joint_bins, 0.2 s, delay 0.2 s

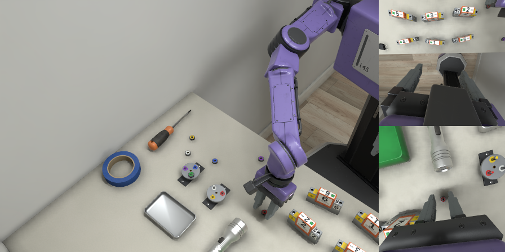R joints 100 -9 69 47 -54 -83 -109, 629 76 37, 26 3 -97, 13 -99 0, 31. L joints 170 45 33 116 -12 -101 73, 398 232 229, 0 0 -100, 0 -100 0, 94. Torso joints 627. Camera 1011 392 985, -31 -55 -78, -83 56 -6

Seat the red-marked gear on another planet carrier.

126 128 126 129 126 131 128 85 128 128 128 128 128 128 128 255 128
